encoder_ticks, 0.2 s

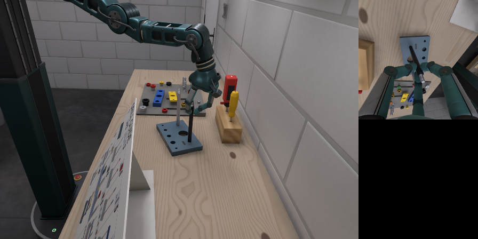R joints 29 61 30 7 -69 162, 591 -276 160, -27 6 -96, -94 20 28, 10, tips 0 -13 152, 12 7 152, -11 6 152. Torso joints 791. Base. Camera 499 -1008 547, 6 86 -51, 100 -4 4
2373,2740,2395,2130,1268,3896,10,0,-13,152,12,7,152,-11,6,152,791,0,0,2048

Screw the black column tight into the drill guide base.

2373,2739,2398,2145,1260,3857,11,0,-14,152,13,7,152,-12,7,152,791,0,0,2048
